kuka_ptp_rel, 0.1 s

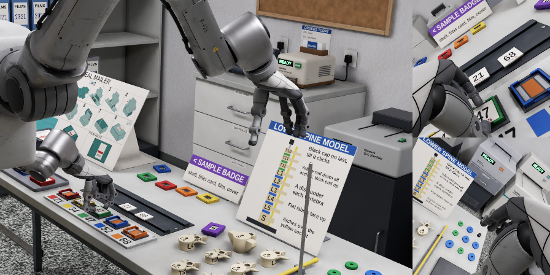R joints 4 139 -22 138 71 -19 68, 486 -427 401, 0 0 -100, 100 0 0, 104, tips 9 -10 133, 25 112 135, 7 113 135, -11 113 131. L joints 9 45 -57 125 -5 -72 75, 457 189 22, 3 -7 -100, -100 -3 -2, 14, tips 16 -29 123, 18 -71 124, 7 -49 68, -11 -47 61. Torso joints 812. Base. Camera -470 -1332 782, 62 73 -29, 77 -64 5

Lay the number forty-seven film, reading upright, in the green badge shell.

L: PTP_REL {A1 0.00, A2 0.02, A3 0.01, A4 0.07, A5 0.00, A6 -0.04, A7 -0.01}
L: GRIP(16.0)
